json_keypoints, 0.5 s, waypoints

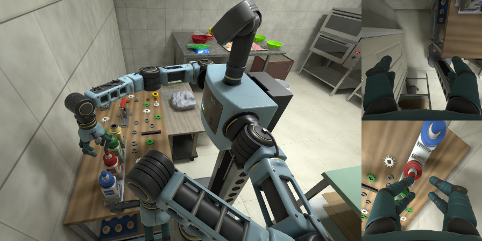R 581 17 1073, 2 1 -100, 86 51 2, 28, tips 19 -22 131, 19 22 131, -19 22 131, -19 -22 131. L 362 342 1139, 0 0 -100, 0 -100 0, 112, tips 19 66 131, 19 -66 131, -19 -66 131, -19 66 131. Base. Camera 350 501 1628, -17 -73 -66, -98 18 5
{"right": {"points": [579.3, 16.0, 1192.6, 560.6, 5.0, 1072.2, 602.1, 29.3, 1073.1], "thumb": [18.7, -22.0, 130.7], "index": [18.6, 22.3, 131.3], "middle": [-18.6, 21.7, 131.1], "ring": [-18.6, -21.7, 130.9]}, "left": {"points": [362.1, 342.4, 1259.3, 361.9, 276.5, 1139.3, 362.0, 408.2, 1139.2], "thumb": [18.6, 66.1, 131.0], "index": [18.6, -66.1, 131.0], "middle": [-18.6, -66.1, 131.0], "ring": [-18.6, 66.1, 131.0]}, "base": [0.0, 0.0, 0.000]}

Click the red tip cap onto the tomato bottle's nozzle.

{"right": {"points": [578.7, 16.1, 1172.0, 560.6, 5.2, 1051.4, 601.8, 29.4, 1052.5], "thumb": [18.7, -22.4, 130.7], "index": [18.6, 22.0, 131.2], "middle": [-18.6, 21.5, 131.1], "ring": [-18.6, -21.4, 130.8]}, "left": {"points": [361.1, 341.4, 1259.9, 360.8, 275.5, 1139.9, 360.9, 407.2, 1140.0]}}
